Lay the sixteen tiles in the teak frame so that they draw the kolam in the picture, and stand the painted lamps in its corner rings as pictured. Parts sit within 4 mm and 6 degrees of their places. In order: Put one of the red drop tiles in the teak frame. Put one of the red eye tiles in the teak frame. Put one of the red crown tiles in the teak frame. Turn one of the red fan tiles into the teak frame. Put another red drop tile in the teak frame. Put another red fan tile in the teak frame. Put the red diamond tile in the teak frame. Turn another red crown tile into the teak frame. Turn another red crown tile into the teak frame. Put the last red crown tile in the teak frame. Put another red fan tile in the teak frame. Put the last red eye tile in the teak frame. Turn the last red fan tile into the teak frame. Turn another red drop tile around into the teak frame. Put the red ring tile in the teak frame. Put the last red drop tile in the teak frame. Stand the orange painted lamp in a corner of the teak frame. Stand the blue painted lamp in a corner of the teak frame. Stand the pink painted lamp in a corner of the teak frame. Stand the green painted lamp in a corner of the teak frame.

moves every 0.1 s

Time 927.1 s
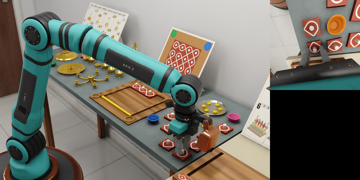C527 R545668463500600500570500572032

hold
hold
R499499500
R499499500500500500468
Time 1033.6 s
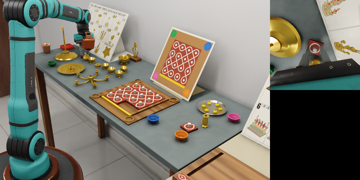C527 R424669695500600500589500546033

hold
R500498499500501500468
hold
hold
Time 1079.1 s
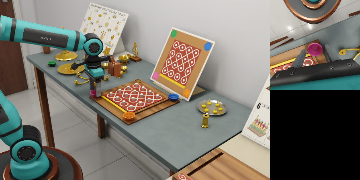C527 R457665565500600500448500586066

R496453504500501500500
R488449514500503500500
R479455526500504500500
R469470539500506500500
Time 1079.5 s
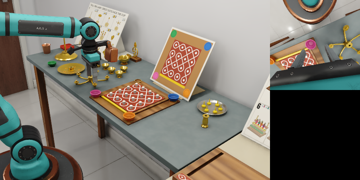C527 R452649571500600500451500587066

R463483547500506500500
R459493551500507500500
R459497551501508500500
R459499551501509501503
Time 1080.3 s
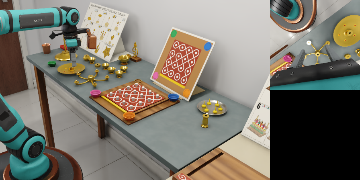C527 R424646606501600499471501596069

R454500558501510501500
R453500560501511501500
R452501561501511501500
R451500562501511501500
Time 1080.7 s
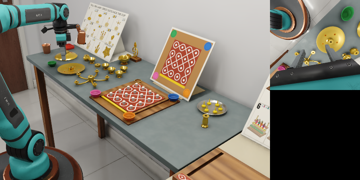C527 R407646627501600499483501599069

R451500562501510501500
R451501562501509501500
R452506560501508501500
R455513556501506501500
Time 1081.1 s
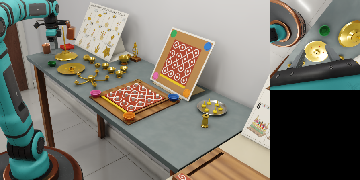C527 R390646648501600500494500600069

R464524544500505501500
R475535531
R486537516
R494533507
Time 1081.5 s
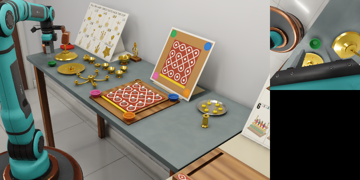C527 R382658659501600499497501600069

R498522501
R500514499
R500508499
hold
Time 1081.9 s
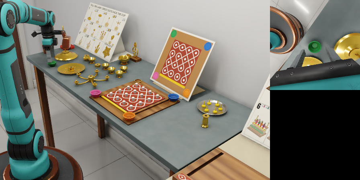C527 R382663659500600499497501600069

R500502499
hold
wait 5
R500498498
hold
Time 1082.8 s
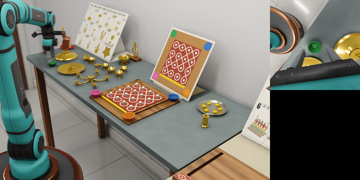C527 R382664659500600499497501600069

hold
hold
R500502498
R500506498
R500512498
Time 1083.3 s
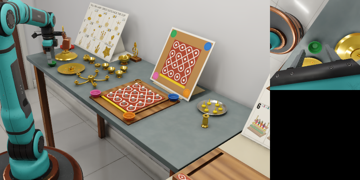C527 R382665659500600500497500600069

R500514498
R500513498
R500509498
R500505498
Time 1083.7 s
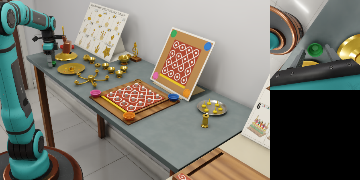C527 R382670658500600499497501600069

hold
R500499499
R500498499501500500475
hold
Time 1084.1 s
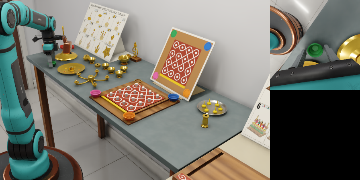C527 R382670658500600500497500600052

hold
hold
hold
R499499499500500500493
R499499499500500500504
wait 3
R500499499
hold
hold
R500491499
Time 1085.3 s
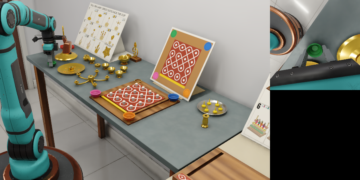C527 R382670658500600500497500600049

R500481499
R501462498500501500500
R504448497
R515443492500502500500
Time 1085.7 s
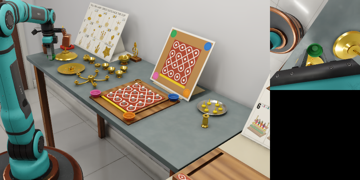C527 R383657658500600500498500600049

R528448486500503500500
R546463478500504500500
R560478472500505500500
R569490468500506499500
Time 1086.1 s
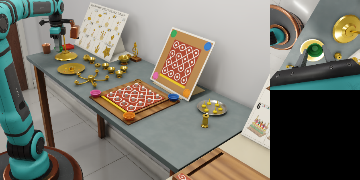C527 R399645651499600501503500600049

R572496467500508499500
R572499467499508498500
R573500466499509499500
R573500466499508499500
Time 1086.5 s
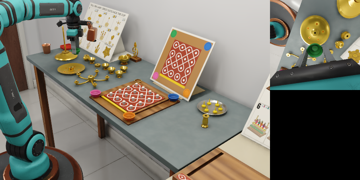C527 R425644640499600500513500599049

R573499466500509499500
R573499467499508498500
R573500466499509498500
R573500467499508499500
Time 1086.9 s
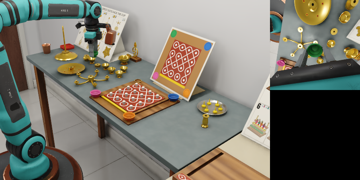C527 R451644629499600500524500597049

R573500466500509499500
R573500467499508499500
R573500466499508499500
R573500467499507499500
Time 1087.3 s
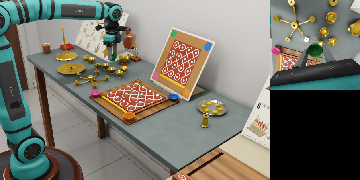C527 R476644618499600500533500594049

R573501467499507499500
R569508468499505499500
R563517471499504499500
R547531478500503499500
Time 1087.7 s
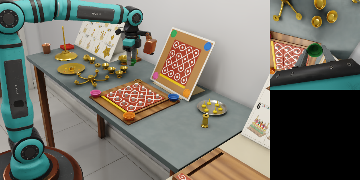C527 R500648608499600500539500592049

R531540486
R515540493
R506534497
R500522499
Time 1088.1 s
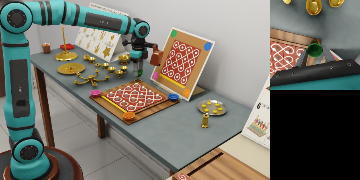C527 R506661605500600500540500592049

R499514500
R499507500
R500504500
hold
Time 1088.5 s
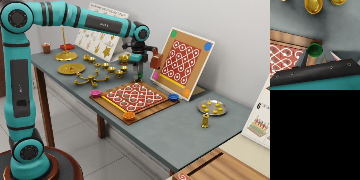C527 R506664605500600500540500592049

R499500499
hold
hold
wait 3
R499499501
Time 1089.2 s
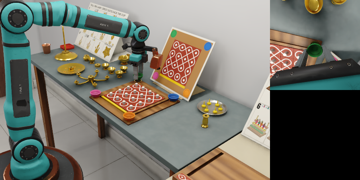C527 R506664605500600500540500592049

hold
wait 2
R499499500
R499500500
R498502500
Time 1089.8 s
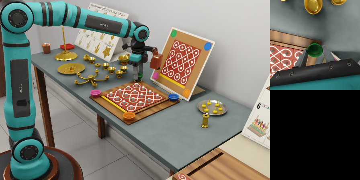C527 R506665605500600500540500592049

R498503499
R499503499
R499503499
R500504500
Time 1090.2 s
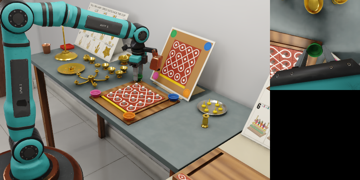C527 R506666605500600500540500592049

R499505500
R499505500
R499503500
hold
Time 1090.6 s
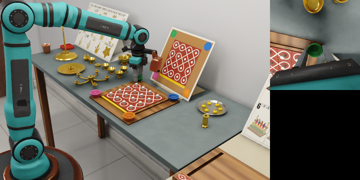C527 R506668605500600500540500592049

hold
hold
R499499499500500500517
hold
hold
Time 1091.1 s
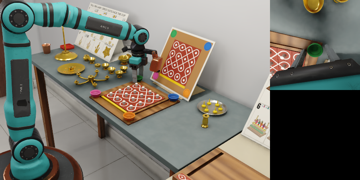C527 R506668605500600500540500592066

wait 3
R499492500
R499483500500500500507
R499465500
R499450499500500499516
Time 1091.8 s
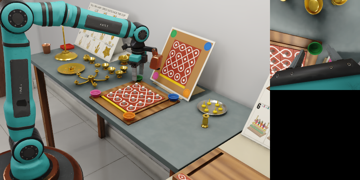C527 R506663605500600500540500592073

R497436498
R492430496500500500516
R485436493
R480448490500500500506
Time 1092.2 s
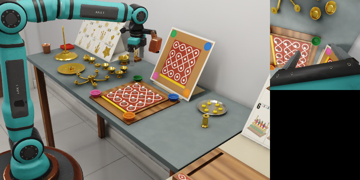C527 R504641604500600500540500592104

R478465489500500500500
R479479489
R484490492
R488496494
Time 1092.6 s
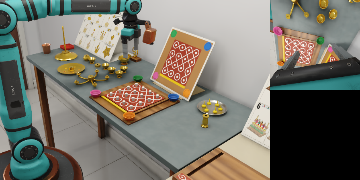C527 R497631601500600500540500592110

R493498496
R495498497
hold
hold
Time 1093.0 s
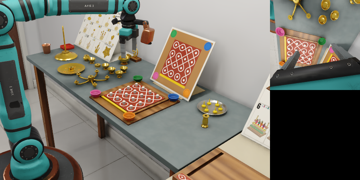C527 R495631600500600500540500592110

hold
hold
hold
hold
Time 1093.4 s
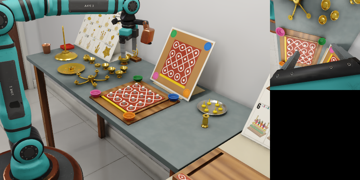C527 R495631600500600500540500592110

hold
hold
hold
hold
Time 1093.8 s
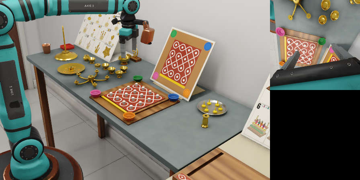C527 R495631600500600500540500592110

done
